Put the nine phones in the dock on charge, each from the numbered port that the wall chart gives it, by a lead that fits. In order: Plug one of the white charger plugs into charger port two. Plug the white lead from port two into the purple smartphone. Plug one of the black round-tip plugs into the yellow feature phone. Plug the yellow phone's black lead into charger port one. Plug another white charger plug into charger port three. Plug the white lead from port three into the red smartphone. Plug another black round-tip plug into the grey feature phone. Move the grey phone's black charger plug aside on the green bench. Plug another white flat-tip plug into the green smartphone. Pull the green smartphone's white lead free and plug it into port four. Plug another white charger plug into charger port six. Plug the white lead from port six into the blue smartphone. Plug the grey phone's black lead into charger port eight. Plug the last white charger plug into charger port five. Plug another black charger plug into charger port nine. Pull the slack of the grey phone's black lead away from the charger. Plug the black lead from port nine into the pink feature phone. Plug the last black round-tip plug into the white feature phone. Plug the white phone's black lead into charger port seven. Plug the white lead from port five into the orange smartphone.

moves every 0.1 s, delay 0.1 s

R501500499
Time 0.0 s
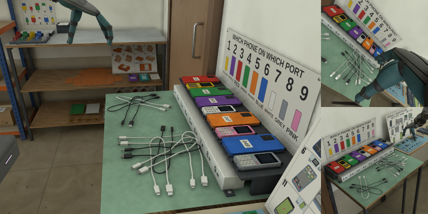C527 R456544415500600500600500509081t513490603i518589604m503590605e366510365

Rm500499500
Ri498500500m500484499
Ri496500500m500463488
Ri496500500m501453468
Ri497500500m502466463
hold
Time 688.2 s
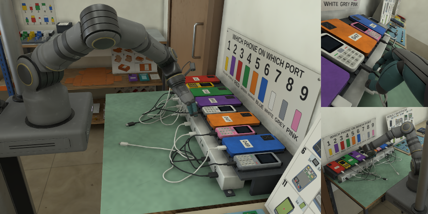C527 R530613444537593507519499402001t515529591i515549592m505536562e464535409

Rt500502500i501495500
Rt500503500i500495500
R501500500t500504500i500498500
R503499500t500502498i500497498
R505499501t501507496i502492495m500500498
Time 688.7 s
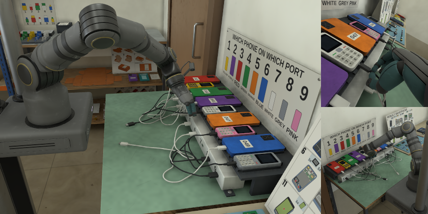C527 R529613444537593507518500402000t514531591i516545593m505536562e464535409

R506499501t502511493i503488492m500500497
R507499501t502512494i502488492
R508500500m500500497
R508500501i502489493
R508500502m500500497
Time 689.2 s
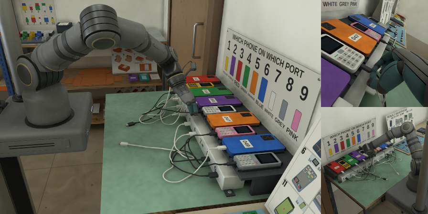C527 R531613444537593507518500402000t514532590i516543591m505537558e465535410

hold
hold
R504500501m500500498
R501500501
R499500500
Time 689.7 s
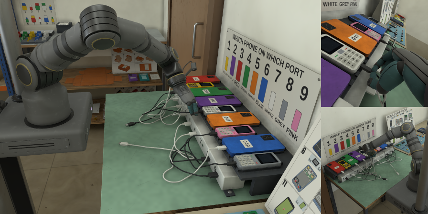C527 R531613444537593507518500402000t514532590i516543591m505537555e465535410

R498500500m500501498
R498500500
hold
R499500500
hold
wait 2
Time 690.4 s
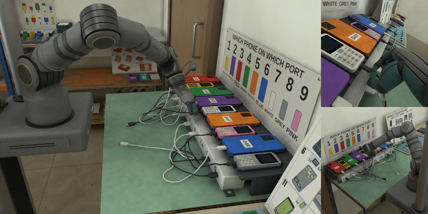C527 R530613444537593507518500402000t514532590i516543591m505538553e464535410

hold
Rt502506497i501495496m500500502
Rt501496500i499507499m500499506
Rt500489500i498515500
Rt500488500i498515500m500500505
Rt499491501m500500505
Ri499503500
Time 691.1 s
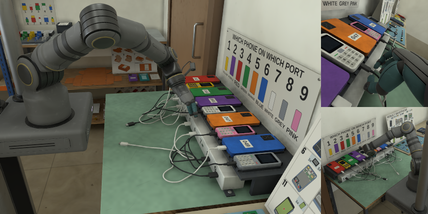C527 R530613444537593507518500402015t514520590i514559591m506537560e464535410

Rt500499500
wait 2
R499498499
R493488498500502500500
R485476497500505500500
R474468496500511500500e484482497
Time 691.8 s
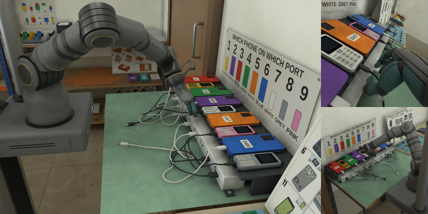C527 R528610443537593506516500401016t514520590i514559591m505537563e463533409

R466467495500517500500
R467475496500522501500
R473484498500524501500
R480493500500525501500
R485498501500525501500
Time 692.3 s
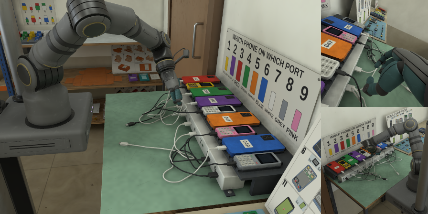C527 R516600442537593496488501401016t514520590i514559591m505537563e459528410

R486500501499525501500
R487501501499525501500e508502517
R487501501500525500500e505499518
R488501502500525500500e503496520
R488501502500525500500e503499516
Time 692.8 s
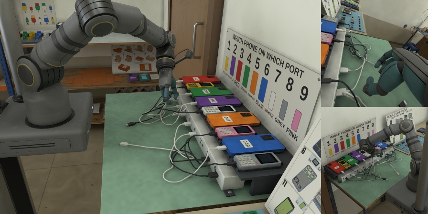C527 R511601442533593483455500411016t514520590i514559591m505537563e462528417

R488501501500525500500e505502513
R488501501500525500500e503501512
R488501501500525500500e503501511
R489501501500525500500e503502509
R488501501500525500500e504504504
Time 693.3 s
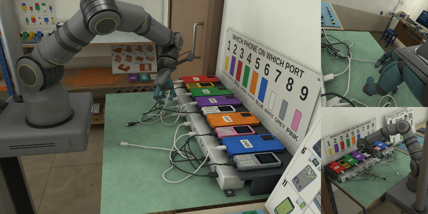C527 R505601442526593472426500432016t514520590i514559591m505537563e463528422

R488501501500525500500
R488501501500525501500
R488501501500525501500
R489502501500525501500
R488501500500525500500
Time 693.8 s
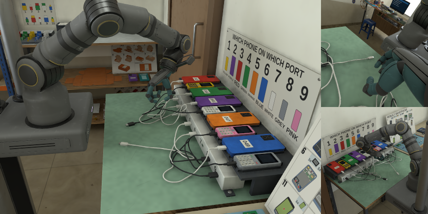C527 R500602443514593465407500462016t514520590i514559591m505537563e464530422

R488501500500525500500
R489502501500524500500e501504491
R490504502500524500500e502506489
R490506504501525500500
R490507505501525500500
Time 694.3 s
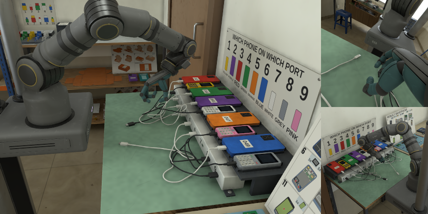C527 R495603443502593462400500496016t514520590i514559591m505537563e465532419

R490508506500525500500
R491508506500525501500
R491509506500525500500
R491509506500525500500e499504485
R491509505500525500500e499508478
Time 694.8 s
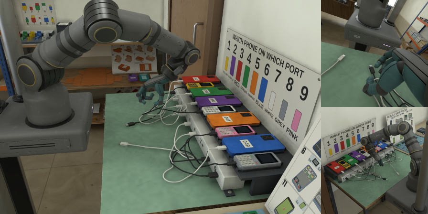C527 R491607446489593464405500531016t514520590i514559591m505537563e465533415

R491508505501525500500e498512472
R491508505501525500500e497514469
R490508506501525500500e495516467
R490508506500525500500e494517468
R491509506500525500500e492518467
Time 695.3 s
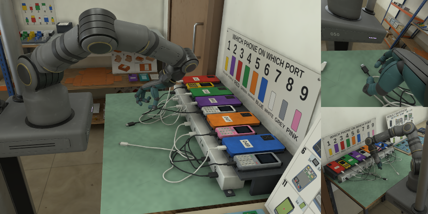C527 R486610449477593470422500562016t514520590i514559591m505537563e464538403

R491509505500525500500e491519467
R491508505501524500500e489519467
R491508505501523500500e487517470
R492506505501521500500e487516474
R495504503e491512482
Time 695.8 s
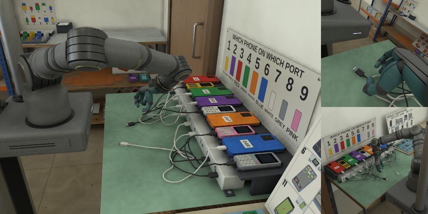C527 R482614451469593480446501584016t514520590i514559591m505537563e459545391

R498502501501508500500e495507490
hold
hold
R500500500500500501500
hold
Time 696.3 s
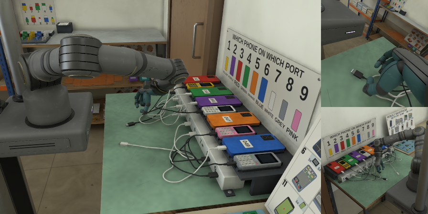C527 R482615452467593482453500588016t514520590i514559591m505537563e458547388

hold
hold
R494510500e499508495
R488520500e498515491
R483528500500499500500e498520489
R483530500
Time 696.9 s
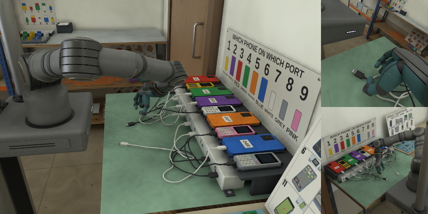C527 R479618452467593482452500588016t514520590i514559591m505537563e458551386

R487526500
R492521500
R496516500
R498513500
R499509500
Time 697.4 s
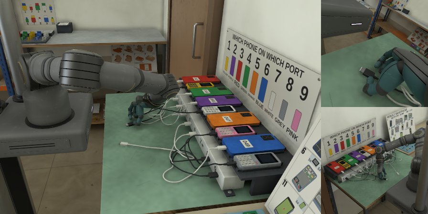C527 R475628452467593482452500587016t514520590i514559591m505537563e458555385

hold
hold
Rt500503500i500498500
Rt500505500i500495500
hold
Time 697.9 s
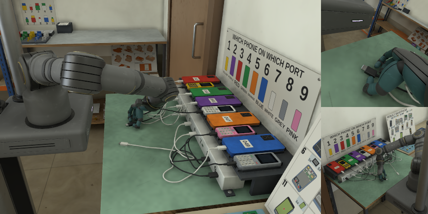C527 R475630452467593482452500587013t514521590i514557591m505537563e459555385

Ri501495500
Rt500502500i501495500
Rt500502500i501495500
Rt500502500i500495500
Rt500499500i500499500
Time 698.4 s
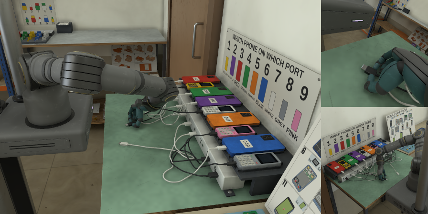C527 R475630452467593482452500587006t515525590i515550592m506537563e459555385

Rt500502499i500498498m500500498
Rm500500497
Rt500504499i500496499
Rt500502499i500497499m500500497
hold
Ri500498499m500500498
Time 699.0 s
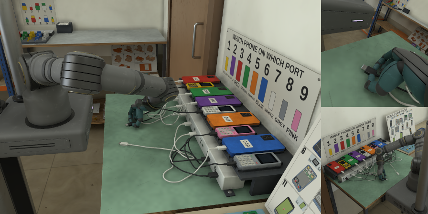C527 R475630452467593482452500587006t515525590i515550592m506537559e459555385

hold
Rt500501500
hold
R501496498500498500500t500503499i501495498m500500499
R502487495500494500500t500505498i501494497m500500498
R503483491500489499500m500500497
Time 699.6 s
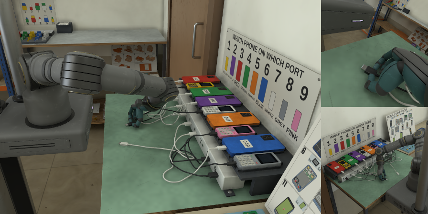C527 R475629451467593482451500587006t515525590i515550592m506537557e459555385

R505484488500484500500t500507498i501493497
R506489487500480500500m500501498
R507492486500477500500
R507494485500476500500
R507495484499476500500
